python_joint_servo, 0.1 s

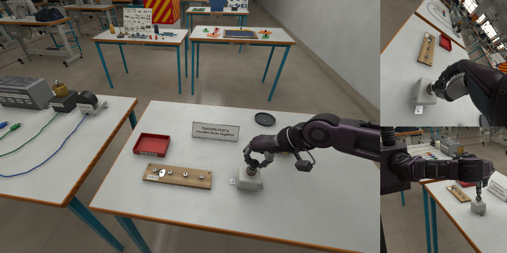R joints 110 61 -122 113 105 -38 -19, 460 -163 121, 0 0 -100, 49 87 0, 19, tips 13 23 104, 20 56 105, 5 55 106, -8 33 49, -18 34 44. Torso joints 638. Base. Camera 135 4 546, 74 7 -67, 9 -100 0
arm.servo_j([1.919, 1.067, -2.124, 1.972, 1.835, -0.659, -0.331])
arm.gripper.move(0.019)
arm.move_thumb(0.013, 0.023, 0.104)
arm.move_index(0.020, 0.056, 0.105)
arm.move_middle(0.005, 0.055, 0.106)
arm.move_ring(-0.008, 0.033, 0.049)
arm.move_little(-0.018, 0.034, 0.044)
torso.move(0.638)
base.move(0.000, 0.000, 0.000)

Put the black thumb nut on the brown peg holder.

arm.servo_j([1.778, 1.012, -1.954, 1.786, 2.168, -0.911, -0.970])
arm.gripper.move(0.004)
arm.move_thumb(0.014, 0.033, 0.101)
arm.move_index(0.019, 0.049, 0.104)
arm.move_middle(0.005, 0.048, 0.103)
arm.move_ring(-0.008, 0.034, 0.048)
